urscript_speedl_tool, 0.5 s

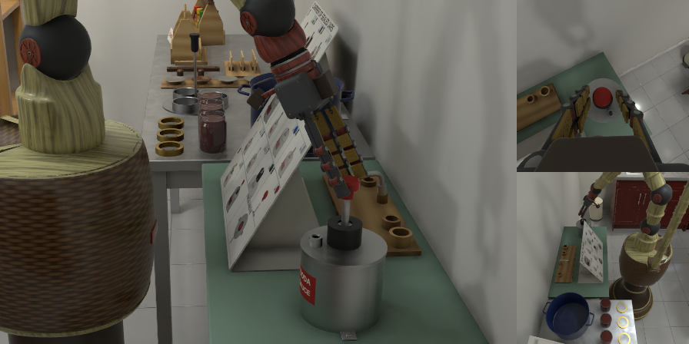R 140 467 1090, 45 88 -17, -36 0 -93, 52. Camera 1510, 0 39 92, 100 -1 0

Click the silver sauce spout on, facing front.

speedl(in_tool([0.003, -0.002, -0.031, 0.00, 0.00, 0.00]), a=5)
rq_move(154)
